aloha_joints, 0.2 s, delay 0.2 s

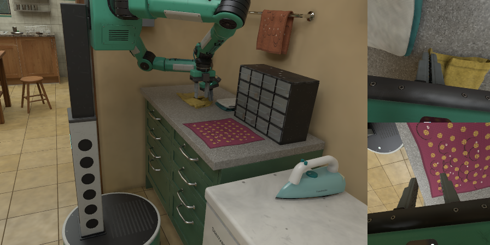R joints 90 51 -124 126 -111 63 -6, 414 -234 1100, 0 0 -100, 100 -7 0, 40. L joints 33 9 -43 73 20 -82 -49, 651 89 962, 23 0 -97, -97 -7 -23, 2. Torso joints 935. Base. Camera -186 -1394 1485, 38 85 -38, 92 -39 5
[0.569, 0.164, -0.750, 1.273, 0.344, -1.428, -0.855, 0.02, 1.579, 0.889, -2.172, 2.194, -1.941, 1.097, -0.112, 0.37, 0.935, 0.000, 0.000, 0.000]

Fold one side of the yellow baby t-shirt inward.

[0.492, 0.218, -0.806, 1.413, 0.226, -1.330, -0.823, 0.01, 1.579, 0.889, -2.172, 2.193, -1.941, 1.097, -0.112, 0.37, 0.935, 0.000, 0.000, 0.000]
